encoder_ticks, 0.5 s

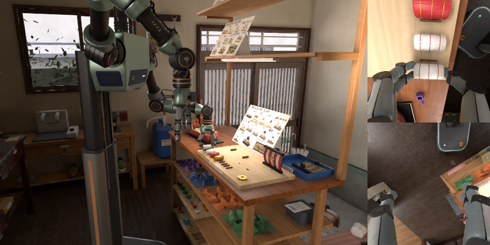R joints -28 137 122 116 -42 -58, 411 -362 362, 0 0 -100, 0 100 0, 126, tips 0 -75 146, 12 74 147, -12 74 147. L joints 0 23 87 23 -87 30, 415 379 58, -1 0 -100, -86 -51 1, 51, tips 0 34 145, 12 -34 147, -12 -34 147. Torso joints 881. Base. Camera 581 -1175 593, -19 95 -24, 98 20 -1
1728,3602,3433,3369,1565,1392,126,0,-75,146,12,74,147,-12,74,147,2049,2309,3037,2312,1052,2385,51,0,34,145,12,-34,147,-12,-34,147,881,0,0,2048

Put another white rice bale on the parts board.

1728,3603,3433,3370,1565,1391,126,0,-75,146,12,74,147,-12,74,147,2052,2299,3008,2302,1079,2374,36,0,23,143,12,-24,145,-12,-24,146,881,0,0,2048
